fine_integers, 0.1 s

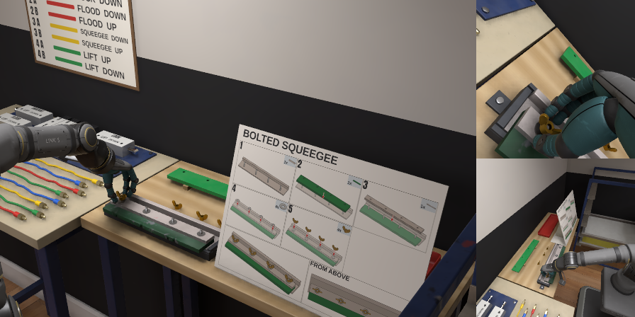R 525 181 57, 0 0 -100, 100 -1 0, 22, tips 12 21 105, 17 56 105, 4 56 105. Base. Camera -318 -797 784, 71 54 -45, 59 -80 -2
52502,18054,5654,22361,22038,47,2240,1239,2116,10459,1743,5604,10540,354,5628,10522,0,0,0

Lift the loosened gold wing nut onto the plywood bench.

52509,18078,5636,22365,22045,19,1406,1290,2669,10358,1743,5227,10489,354,5343,10472,4,14,1
